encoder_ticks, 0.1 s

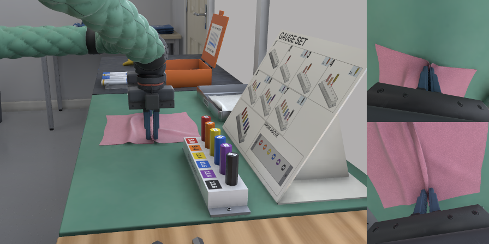R joints 119 31 -124 112 -72 65 -23, 704 -71 15, 0 0 -100, 100 5 0, 8. L joints 86 42 -83 114 88 -95 -16, 696 122 17, 0 0 -100, 100 5 0, 3. Torso joints 463. Base. Camera 692 -1043 362, 9 95 -31, 100 -10 0
3401,2395,640,3317,1227,2789,1786,8,3023,2531,1109,3348,3053,963,1867,3,463,0,0,2048

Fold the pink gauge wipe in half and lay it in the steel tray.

3405,2395,640,3317,1232,2791,1784,5,3025,2531,1110,3348,3056,960,1867,0,464,0,0,2048
